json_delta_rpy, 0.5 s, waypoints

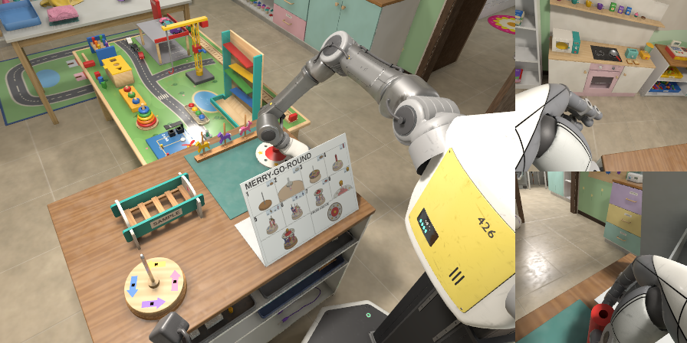R 192 -616 81, -27 -33 -91, -78 62 0, 10, tips 17 32 122, 18 69 123, 7 47 73, -11 44 64. L 658 137 559, 13 -73 -67, -86 -42 30, 104, tips 9 10 133, 25 -112 135, 7 -113 135, -11 -113 131. Base. Camera 540 265 1009, -13 -67 -73, -99 16 3

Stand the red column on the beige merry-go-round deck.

{"right": {"position": {"x": 0.2, "y": -0.8, "z": 22.8}, "rotation": {"roll": -0.2, "pitch": -0.2, "yaw": 0.9}, "grip": 0.00, "thumb": {"thumb_x": 0.8, "thumb_y": 8.7, "thumb_z": -2.6}, "index": {"index_x": 2.0, "index_y": -8.2, "index_z": -3.3}, "middle": {"middle_x": 0.0, "middle_y": 1.0, "middle_z": -4.4}, "ring": {"ring_x": 0.0, "ring_y": 1.0, "ring_z": -3.0}}, "left": {"position": {"x": 0.0, "y": 0.5, "z": 0.0}, "rotation": {"roll": -0.1, "pitch": -0.1, "yaw": 0.0}}, "base": {"forward": 0.0, "left": -0.1, "turn_left": 0.0}}
